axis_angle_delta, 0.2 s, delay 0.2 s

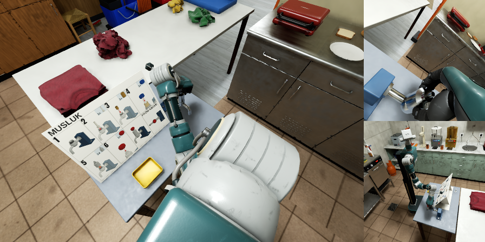R 379 -503 145, -1 -1 -100, -17 -99 1, 32, tips 18 22 124, 24 70 125, 6 69 125, -10 40 59, -21 39 54. Base. Head -57 57. Camera 89 -63 728, 29 -45 -84, -84 -54 0

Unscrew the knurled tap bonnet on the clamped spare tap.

position: 0.1 0.0 0.0; rotation: -0.01 0.00 1.00 11.4; gripper: 1.7; thumb: -0.1 3.5 -1.2; index: -0.2 -1.8 -0.5; middle: -0.1 -1.7 -0.6; ring: -0.1 0.1 -0.2; little: 0.0 0.1 -0.2
base: 0.0 0.0 0.0
head: 0.0 -0.1
